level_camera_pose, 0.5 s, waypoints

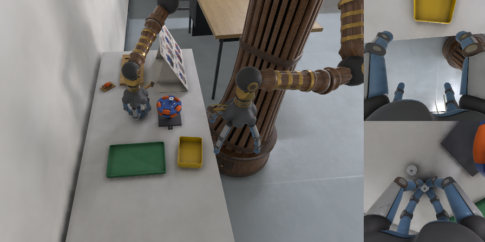R -213 971 907, 0 100 0, -2 0 -100, 17, tips 0 -18 178, 19 -1 178, 0 19 177, -17 0 178. L 223 793 637, 0 100 0, -72 0 69, 195, tips 0 110 179, 110 0 179, 0 -110 179, -110 0 179. Base. Camera 991, 1 75 66, 100 -2 0
R447743477500600500498500400017t500500500i500500500m500500500r500500500 L556698409500600500428500569195t500500500i500500500m500500500r500500500 B500500500

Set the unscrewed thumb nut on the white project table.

R447743477500600500499500400002t500510494i485502492m499485492r514498492
